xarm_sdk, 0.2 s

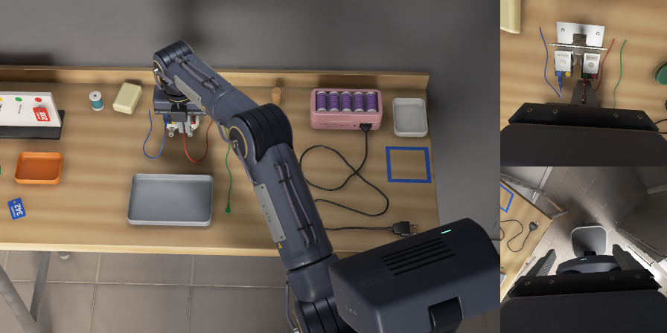R 375 46 289, 0 0 -100, 0 -100 0, 110. L 203 777 69, 1 0 -100, 70 -71 0, 4. Camera -409 -129 1567, 36 41 -84, 73 -68 -2
right.set_servo_cartesian([374.9, 45.8, 289.3, 179.9, 0.1, 0.0])
right.set_gripper_position(850)
left.set_servo_cartesian([202.6, 777.4, 68.6, 179.8, -0.3, 44.8])
left.set_gripper_position(29)

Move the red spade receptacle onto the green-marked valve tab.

right.set_servo_cartesian([374.6, 45.4, 289.4, 180.0, 0.1, 0.0])
left.set_servo_cartesian([200.6, 775.5, 69.1, 179.9, 0.0, 44.8])
left.set_gripper_position(137)
